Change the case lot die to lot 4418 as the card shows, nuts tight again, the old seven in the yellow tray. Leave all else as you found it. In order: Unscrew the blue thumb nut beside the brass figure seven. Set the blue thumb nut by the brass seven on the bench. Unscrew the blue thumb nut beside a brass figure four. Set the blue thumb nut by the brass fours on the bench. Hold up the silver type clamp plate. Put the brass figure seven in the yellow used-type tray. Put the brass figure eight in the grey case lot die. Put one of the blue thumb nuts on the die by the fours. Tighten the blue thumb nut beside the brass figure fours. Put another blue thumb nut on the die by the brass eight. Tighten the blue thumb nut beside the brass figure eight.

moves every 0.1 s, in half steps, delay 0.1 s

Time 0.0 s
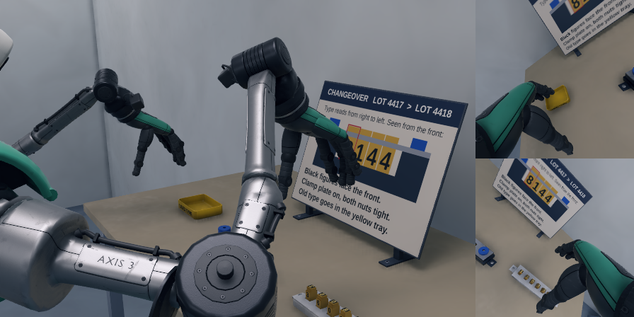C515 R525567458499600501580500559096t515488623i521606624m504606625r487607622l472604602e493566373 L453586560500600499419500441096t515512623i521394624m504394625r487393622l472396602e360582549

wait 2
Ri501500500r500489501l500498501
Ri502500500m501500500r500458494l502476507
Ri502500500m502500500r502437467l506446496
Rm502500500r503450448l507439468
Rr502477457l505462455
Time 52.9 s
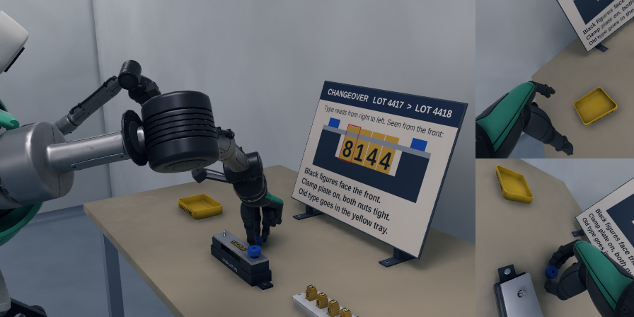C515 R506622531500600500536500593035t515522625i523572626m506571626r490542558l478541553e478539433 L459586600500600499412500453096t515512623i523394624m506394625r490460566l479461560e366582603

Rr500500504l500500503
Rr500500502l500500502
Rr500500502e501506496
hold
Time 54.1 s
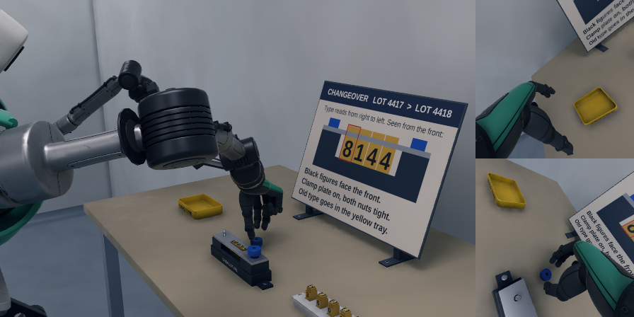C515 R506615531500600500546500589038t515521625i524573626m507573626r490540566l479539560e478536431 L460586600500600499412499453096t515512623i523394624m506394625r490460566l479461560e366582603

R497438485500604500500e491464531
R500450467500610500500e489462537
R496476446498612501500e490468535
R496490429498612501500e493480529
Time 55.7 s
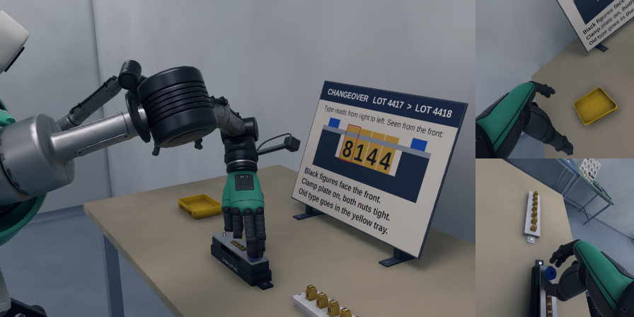C515 R503609495500600500500500400038t515521625i524573626m507573626r490540566l479539560e477533446 L460586600500600499412500453096t515512623i523394624m506394625r490460566l479461560e366582603

hold
R500500500
hold
hold
hold
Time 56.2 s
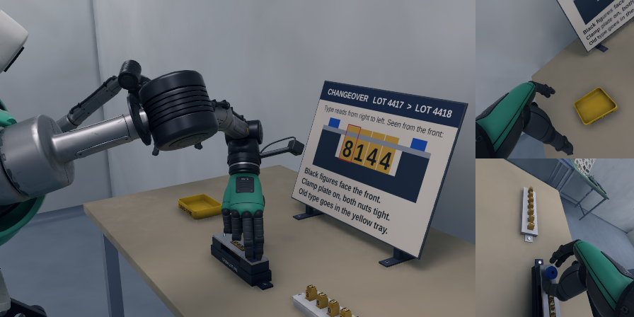C515 R503610495500600500495500400038t515521625i524573626m507573626r490540566l479539560e477534447 L459586600500600499412500453096t515512623i523394624m506394625r490460566l479461560e366582603

Rt500505500i500493500m500494500
hold
R498500500500498500500t500505500i500493500m500494500
R498500500500494500500t500505500i500493500m500494500
R500500500500492498500t500504500i500493500m500494500
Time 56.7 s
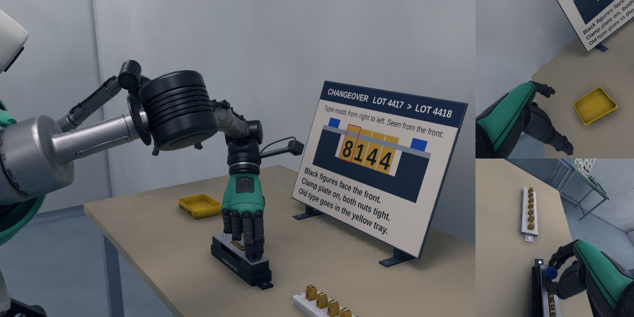C515 R503610495500600500496500400027t515525625i524566626m507567626r490540566l479539560e477534447 L459586600500600499412500453096t515512623i523394624m506394625r490460566l479461560e366582603

R500498500500490498500t500505500i500498499m500494500
R500500500500480500500t500506498i499494498m500497498
R500500500500464500500t501516495i498489496m499493496r500500497l500501498
R500500500500430500500t503526490i497484495m499489494l501500497e495478476
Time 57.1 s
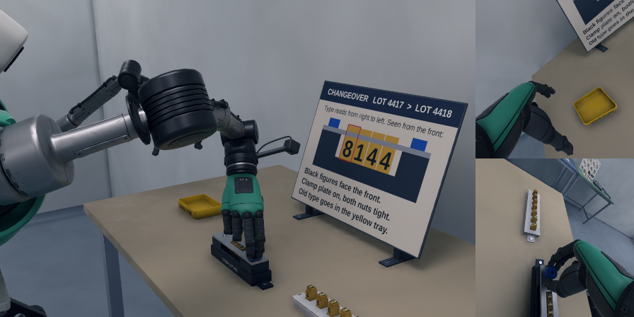C515 R503610495500600500504500400021t515528625i524564626m507563626r490540566l479539560e477533446 L459586600500600499412500453096t515512623i523394624m506394625r490460566l479461560e366582603

R498498500500396500500t503528489i497483494m499487494r500500497l501500497
R498498500500376500500r500500497l501501497
R498498501500372498500m500488495r500500497l501500498
R498498501500372498500t501526490r500500497l500500498e491508391
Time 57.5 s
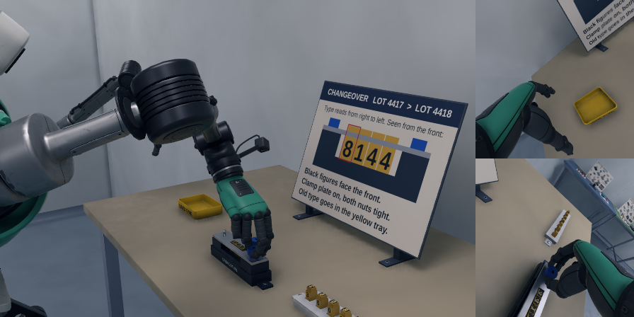C515 R503610495500600500562500422018t516530624i524563626m505562625r490540562l479539556e476529437 L459586601500600499412499453096t515512623i523394624m506394625r490460566l479461560e366582603

R498498501500372498500r500500497l500500498e487534374
R497498503500372500500e478554365
R495498503500374498500r500501497l500501498
R495496503502380499500
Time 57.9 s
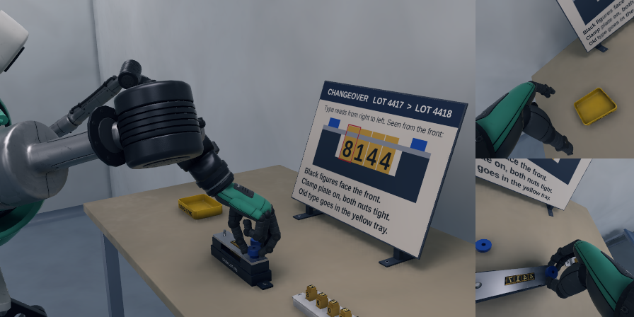C515 R503610495500600499600500499018t515530624i524563626m506563625r490540559l479540554e473534414 L460586600500600499412500453096t515512623i523394624m506394625r490460566l479461560e366582603

R496496501502388499500
R496496501502398499500m500486494r499501499l500501499
R497496503502408500500
R497496503502414500500
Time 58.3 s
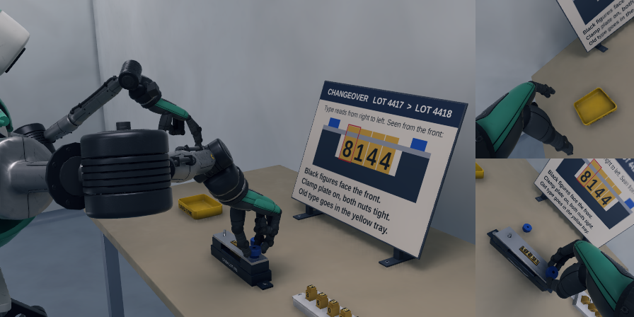C515 R503610495501600499571500570018t514530624i524563626m506564625r490541557l479541552e466542397 L460586600500600499412499453096t515512623i523394624m506394625r490460566l479461560e366582603

R499494504502418500500t504526490m499486494r500501499
R500496502502420500500
R500496502500418500500
R500496502500412500500
